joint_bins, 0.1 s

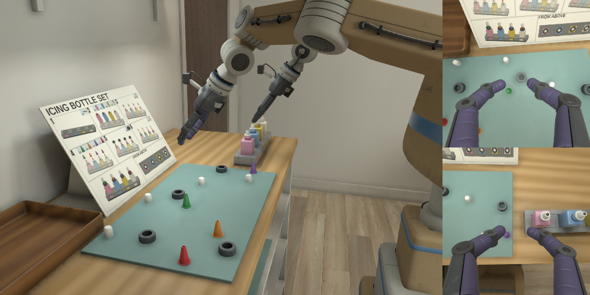R joints 119 14 -111 99 -69 -10 -95, 521 -138 185, 55 -1 -84, 0 -100 1, 31, tips 0 -24 146, 0 24 147. L joints 110 2 -113 55 -62 1 -124, 636 141 184, 55 0 -84, 0 -100 0, 31, tips 0 24 146, 0 -24 146. Torso joints 457. Base. Camera 279 906 425, 31 -90 -30, -94 -33 0

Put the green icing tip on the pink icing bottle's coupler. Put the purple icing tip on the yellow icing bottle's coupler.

128 129 128 128 128 128 128 64 128 128 128 128 128 128 128 127 128 127 128 128 128 63 128 128 128 128 128 128 128 128 129 129
